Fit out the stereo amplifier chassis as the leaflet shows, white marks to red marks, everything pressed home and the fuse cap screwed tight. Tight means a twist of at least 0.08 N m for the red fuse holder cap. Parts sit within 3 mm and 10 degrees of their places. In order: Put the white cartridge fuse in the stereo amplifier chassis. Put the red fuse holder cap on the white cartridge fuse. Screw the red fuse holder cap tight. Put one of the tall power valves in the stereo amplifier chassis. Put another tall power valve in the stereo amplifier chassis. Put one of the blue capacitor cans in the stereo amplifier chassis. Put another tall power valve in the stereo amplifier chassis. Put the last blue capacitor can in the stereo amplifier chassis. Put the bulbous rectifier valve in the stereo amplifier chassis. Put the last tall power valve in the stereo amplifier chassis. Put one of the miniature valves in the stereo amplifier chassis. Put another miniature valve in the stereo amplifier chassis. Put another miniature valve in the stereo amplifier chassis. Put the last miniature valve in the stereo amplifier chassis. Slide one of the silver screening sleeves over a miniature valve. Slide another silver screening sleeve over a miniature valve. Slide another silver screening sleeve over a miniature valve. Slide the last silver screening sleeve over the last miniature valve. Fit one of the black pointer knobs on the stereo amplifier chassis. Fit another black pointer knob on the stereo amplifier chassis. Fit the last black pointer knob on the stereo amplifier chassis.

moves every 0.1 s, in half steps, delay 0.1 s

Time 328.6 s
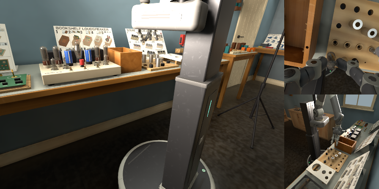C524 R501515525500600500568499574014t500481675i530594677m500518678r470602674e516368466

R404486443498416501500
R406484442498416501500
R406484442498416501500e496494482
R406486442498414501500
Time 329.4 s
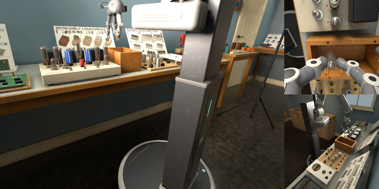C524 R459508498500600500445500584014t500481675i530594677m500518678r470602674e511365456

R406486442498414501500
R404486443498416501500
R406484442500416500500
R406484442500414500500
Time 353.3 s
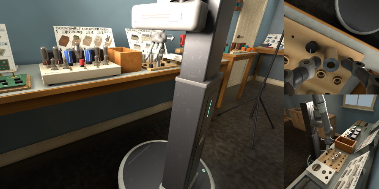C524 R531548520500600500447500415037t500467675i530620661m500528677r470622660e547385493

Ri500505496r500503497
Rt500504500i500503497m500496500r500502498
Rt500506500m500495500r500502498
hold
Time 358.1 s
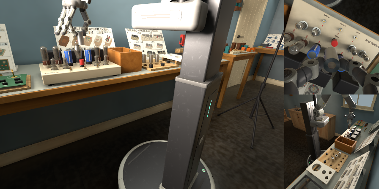C524 R417507458501600500447500415024t500475675i530608670m500522677r470601674e495376467

R426524440
R440548452
R466558473499498503500
R489554491
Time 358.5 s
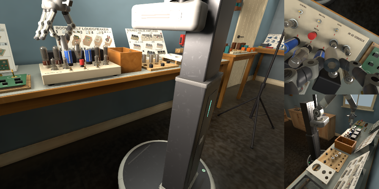C524 R402514445501600500447500415024t500475675i530608670m500522677r470601674e479384465

R501532502
hold
hold
R502498499500500500500
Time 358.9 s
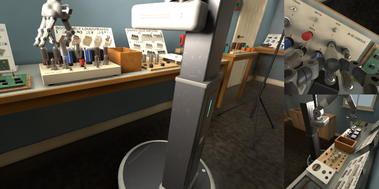C524 R401520445500600500448500415024t500475675i530608670m500522677r470601674e475388466

hold
hold
R501504502496500501500
R503512501494500502500
R503526501494500502500
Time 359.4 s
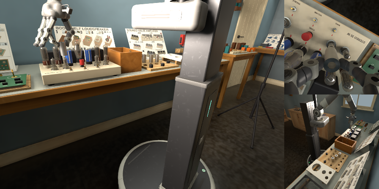C524 R401520445500600499448499415024t500475675i530608670m500522677r470601674e475388467

R502540499497500503500
R502546499
R502544499
R500532500
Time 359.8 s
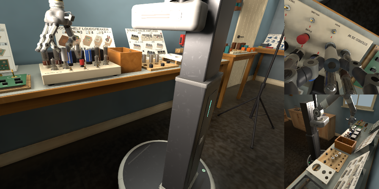C524 R402528445498600496448496415024t500475675i530608670m500522677r470601674e473392469

R500520500
R501512502
R501508502
R500504500
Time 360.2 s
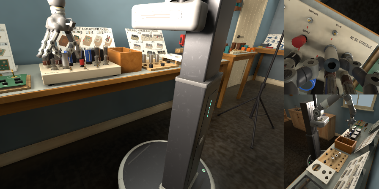C524 R402533445498600496448496415024t500475675i530608670m500523677r470601674e470395469

hold
hold
hold
R500506500
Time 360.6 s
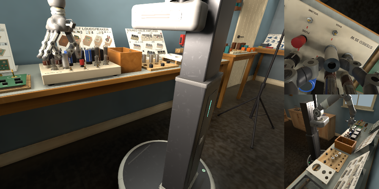C524 R402534445498600496448496415024t500475675i530608670m500523677r470601674e470395469

R500514500
R500516500
R500516500
R502516499
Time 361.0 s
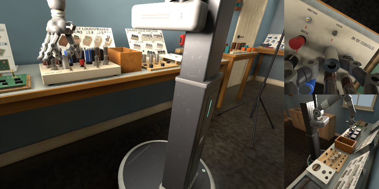C524 R402536445498600496448496415024t500475675i530608670m500523677r470601674e469396469

R502522499
hold
hold
R501508502
R501500502
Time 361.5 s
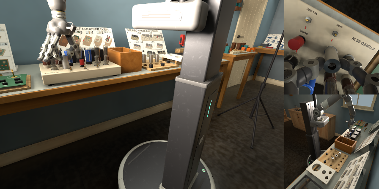C524 R402537445498600496448496415024t500476674i530608670m500523677r470601674e468397469

R500496500
R500492500
hold
hold
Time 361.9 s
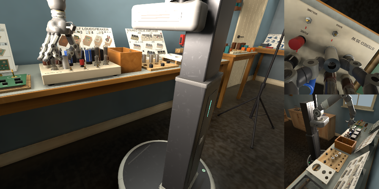C524 R402536445498600496448496415024t500475675i530608670m500523677r470601674e469396469

R500496500t500524490m500464483r500505497
R500498500t500508498m500487496r500502499
Rt500499500m500501500r500501500
Rt500498500m500502500r500499500
R501498502t500497500m500503500
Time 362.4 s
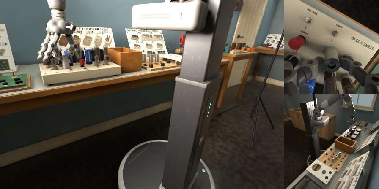C524 R402536445498600496448496415028t500473676i530608670m500524678r470602674e469396469

R501492502t500497500m500503500r500498501
R500470500t500487500i500508494m500513500r500510494
R502446499t500488500i500509494r500516489e526474502
R502420499i500509493r500518488
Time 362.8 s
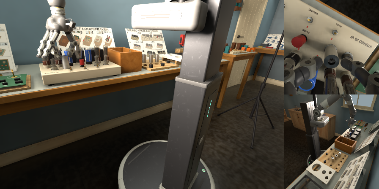C524 R402532445498600496448496415042t500467676i530611668m500532678r470605672e470395469

R501402502i500509493r500514489
R501394502499502498500i500508493r500510492
R506400506499504498500i500509492r500506495
R529426531499512498500i500505496r500504497
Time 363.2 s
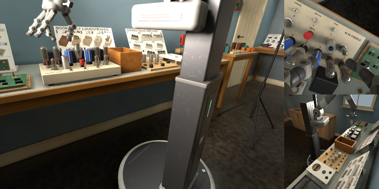C524 R402510445498600496447496415055t500460676i530620661m500538678r470622659e480385468

R553458554499522498500i500505496
R569488570499530496500
R573506575499532496500i500502498
R573514575501532497500r500501499
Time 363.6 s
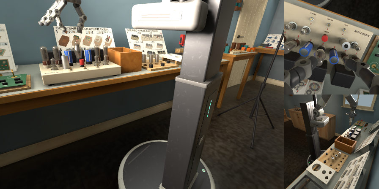C524 R414503458498600496433496426056t500460676i530623658m500538678r470623658e493376466

R574514575501532497500i500502498
R574514575499532498500r500502498
R574514575499530498500e544492511
R573514575501530497500i500503497
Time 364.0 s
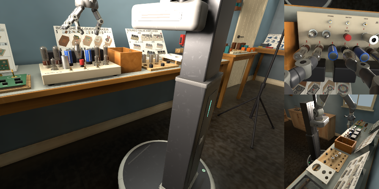C524 R430506474498600497417497444056t500460676i530622659m500538678r470623659e503372467

R573514575501532497500
R574514575501532497500
R574514575501532497500
R574514575501532497500
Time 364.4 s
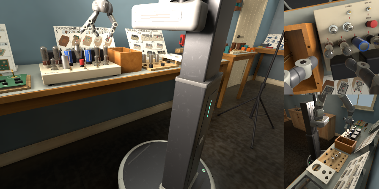C524 R446509491499600497406498466056t500460676i530622659m500538678r470623659e512370469

R573512575501530497500
R574514573501530497500
R574514573502532499500
R573514575502532499500
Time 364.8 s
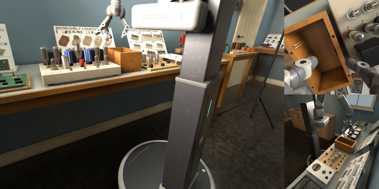C524 R462512508499600498401499489056t500460676i530622659m500538678r470623659e518370472

R573514575501532497500r500503497
R573514575501530497500
R574512573502530499500e530514528
R574512573502532499500
